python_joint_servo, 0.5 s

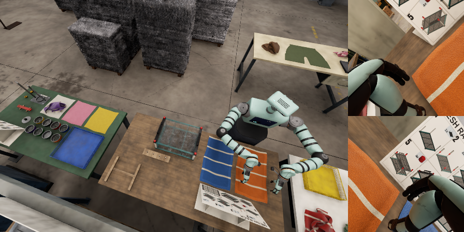R joints 90 46 -63 90 82 -93 91, 642 -97 908, -1 0 -100, 100 2 -1, 49, tips 13 10 105, 18 71 106, 4 72 105. L joints 95 53 -73 93 84 -85 91, 641 127 906, -1 1 -100, -100 -1 1, 53, tips 13 -5 105, 18 -70 105, 4 -71 105. Torso joints 161. Base. Camera 1001 -597 2125, -51 -15 -85, -31 95 2
right.servo_j([1.568, 0.807, -1.097, 1.570, 1.425, -1.624, 1.581])
right.gripper.move(0.049)
right.move_thumb(0.013, 0.010, 0.105)
right.move_index(0.018, 0.071, 0.106)
right.move_middle(0.004, 0.072, 0.105)
left.servo_j([1.657, 0.922, -1.271, 1.616, 1.459, -1.488, 1.596])
left.gripper.move(0.053)
left.move_thumb(0.013, -0.005, 0.105)
left.move_index(0.018, -0.070, 0.105)
left.move_middle(0.004, -0.071, 0.105)
torso.move(0.161)
base.move(0.000, 0.000, 0.000)

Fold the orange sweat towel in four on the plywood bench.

right.servo_j([1.524, 0.613, -1.104, 1.176, 1.258, -1.379, 1.324])
right.gripper.move(0.050)
right.move_thumb(0.013, 0.008, 0.105)
right.move_middle(0.004, 0.070, 0.105)
left.servo_j([1.581, 0.733, -1.264, 1.236, 1.329, -1.282, 1.354])
left.gripper.move(0.051)
left.move_thumb(0.013, -0.008, 0.104)
left.move_index(0.018, -0.071, 0.105)
left.move_middle(0.003, -0.070, 0.105)
